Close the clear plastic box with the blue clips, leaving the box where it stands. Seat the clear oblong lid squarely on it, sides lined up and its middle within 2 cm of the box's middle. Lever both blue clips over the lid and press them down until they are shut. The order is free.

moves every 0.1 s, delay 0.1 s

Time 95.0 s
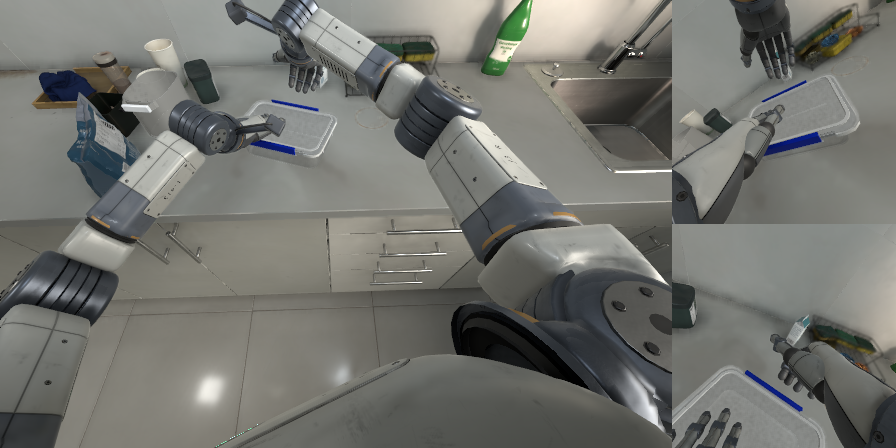C558 R476583399476597510516493598000t567589586i522560616m505561623r488557618l469552601e534549323 L464601362514598514500515401029t555396574i527359600m504345601r483355597l460377585e424570273

Lm499498494
Li500498497m500499499
Li500498496m501502504r499502502
Li500497496m501503506
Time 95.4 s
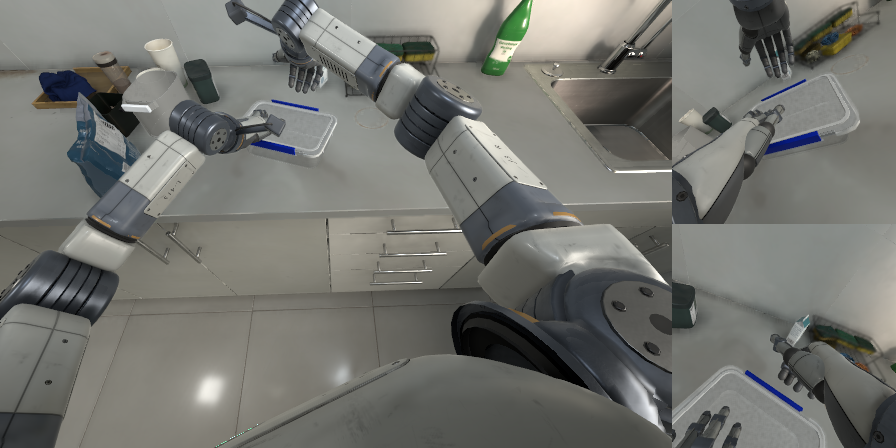C558 R476583399476597510516493599000t567589586i522560616m505561623r488557618l469552601e534549323 L464601362514598514500514401030t555396574i527359600m503344595r483354596l460377585e424570273

Li500497495m501503505
Li500497495m500501502r499503502
Li500500499m500501502
Lr499503503
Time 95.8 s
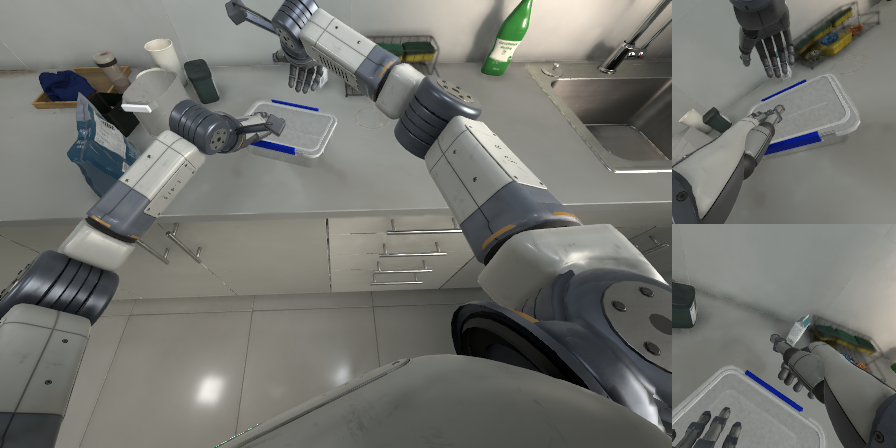C558 R476583399476597510516493599000t567589586i522560616m505561623r488557618l469552601e534549323 L464601362514598514500514401030t555396574i526358599m504345599r483354596l460377585e424570273

Lm500502503r499501501
Li501498497m500503504r499500501
Li501497496r499501502
hold
Li500497495r500503503
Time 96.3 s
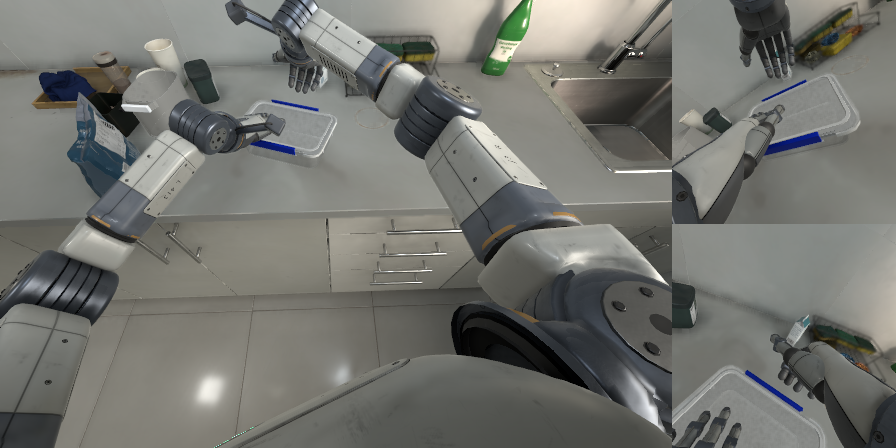C558 R476583399476597510516493599000t567589586i522560616m505561623r488557618l469552601e534549323 L464601362514598514500514401029t555396574i526359601m504345601r482354596l460377585e424570273

Lr500503503
Li500497496r500503503
Lr500503504
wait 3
Lm501503503
hold
Lr500502503
Lm500503504
Lr500501501
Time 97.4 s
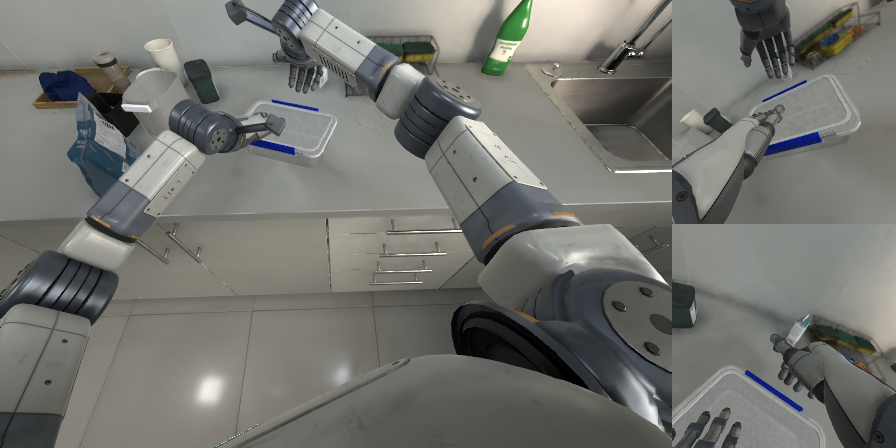C558 R476583399476597510516493599000t567589586i522560616m505561623r488557618l469552601e534549323 L464601362513598514500514401029t555396574i526359600m505346601r482355598l460377585e424570273

Lr500502502
Lm500502502
hold
Lr500501500
Lm499503502r500501500
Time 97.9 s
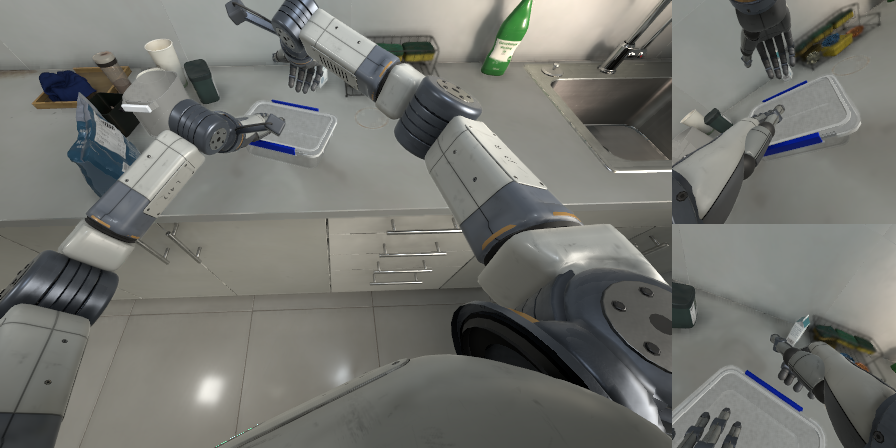C558 R476583399476597510516493599000t567589586i522560616m505561623r488557618l469552601e534549323 L464601362513598515501515401028t555396574i526359600m505347602r482356599l460377585e424570273

Lr500501499
Lr500501499
Lr500500498
Lm500501502r500499497
Lr500498496
Lr500498495
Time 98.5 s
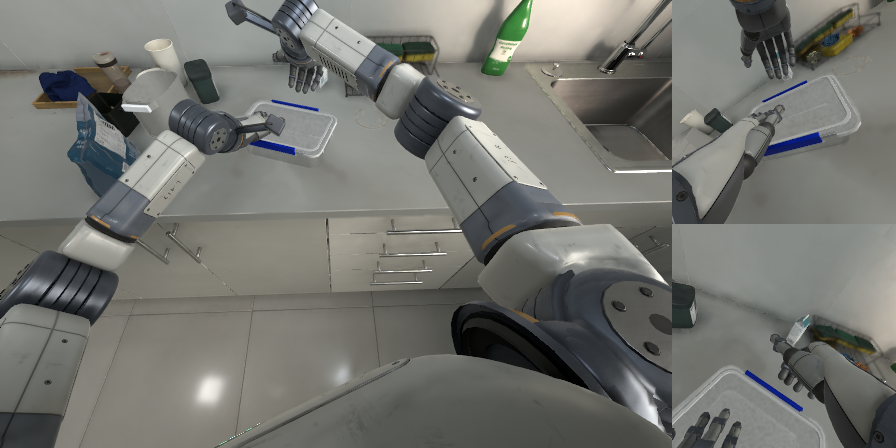C558 R476583399476597510516493599000t567589586i522560616m505561623r488557618l469552601e534549323 L464601362513598515500515401028t555396574i526359600m504347602r482356599l460377585e424570273

Lr500497494
Lm499503503r499497494
Lr500499499
Lr500501502
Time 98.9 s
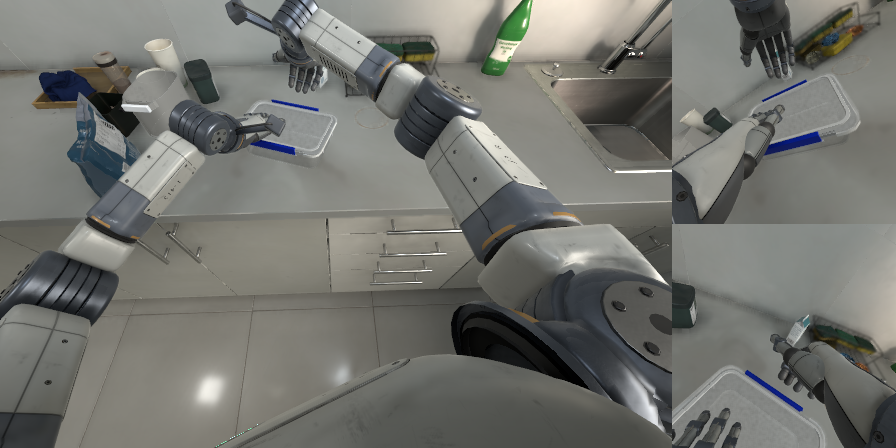C558 R476583399476597510516493599000t567589586i522560616m505561623r488557618l469552601e534549323 L464601362514598514501514401029t555396574i526359600m505346601r482353593l460377585e424570273

Lr500502504
Lm499504505r500502504
hold
hold
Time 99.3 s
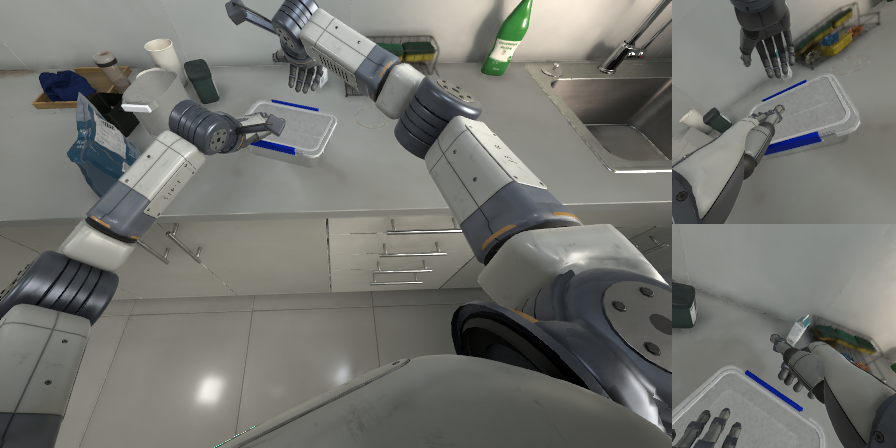C558 R476583399476597510516493599000t567589586i522560616m505561623r488557618l469552601e534549323 L464601362514598514500514401029t555396574i526359600m504346601r482354596l460377585e424570273

Lr500501500
Lm500504504
Lr500501500
hold
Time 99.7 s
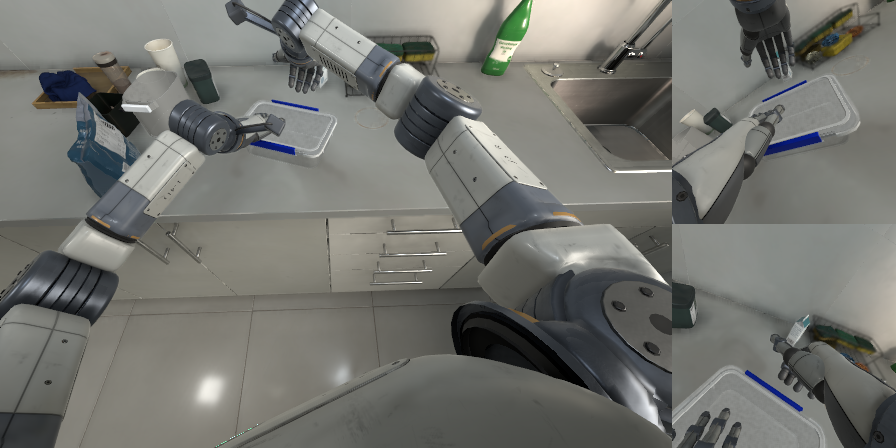C558 R476583399476597510516493599000t567589586i522560616m505561623r488557618l469552601e534549323 L464601362514598515500515401028t555396574i526359600m504347602r482355598l460377585e424570273

Lr500499498
Lr500499498
hold
Lr500499497
Lr500499497
Lr500499496
Lm499502503r500498495
Lr500498495
Lr500499499
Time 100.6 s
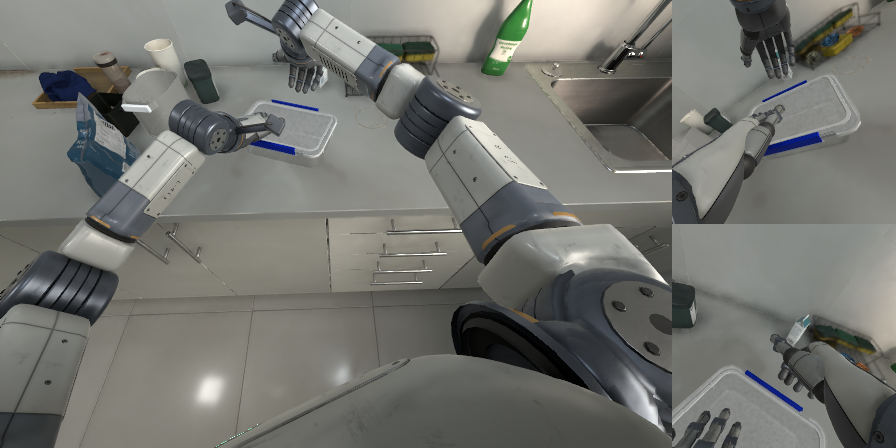C558 R476583399476597510516493599000t567589586i522560616m505561623r488557618l469552601e534549323 L464601362514598514500515401028t555396574i526359600m504347602r483355596l460377585e424570273

hold
Lm500502503r500501503
Lr500502503
Lm500502502
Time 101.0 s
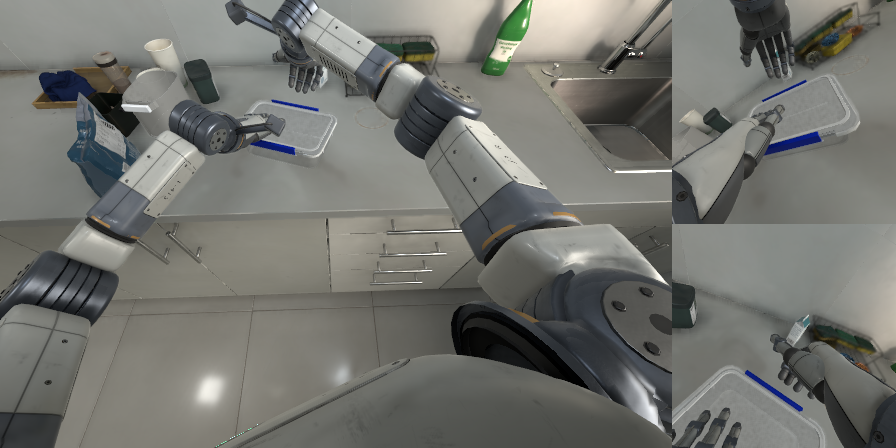C558 R476583399476597510516493599000t567589586i522560616m505561623r488557618l469552601e534549323 L464601362514598514500514401029t555396574i526359600m504346601r482354595l460377585e424570273

Lm499504504
hold
Lr500501502
Lm499504505
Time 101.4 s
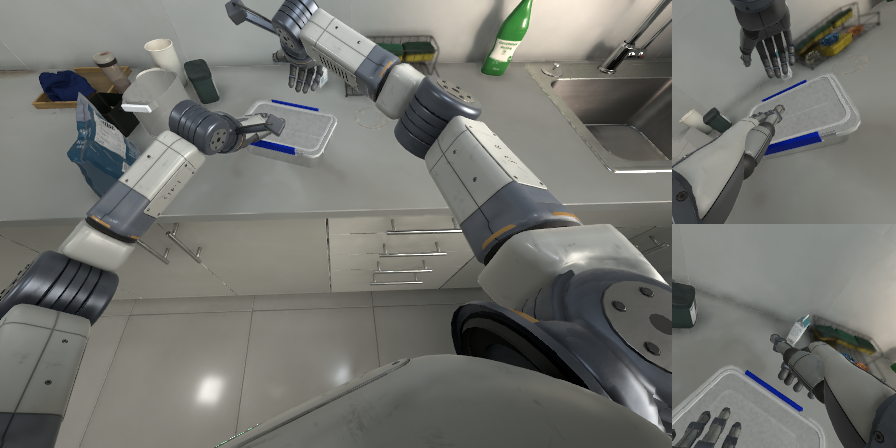C558 R476583399476597510516493599000t567589586i522560616m505561623r488557618l469552601e534549323 L464601362514598514500514401029t555396574i526359600m504346601r483354596l460377585e424570273

Lm499505505
Lr499500500
hold
hold
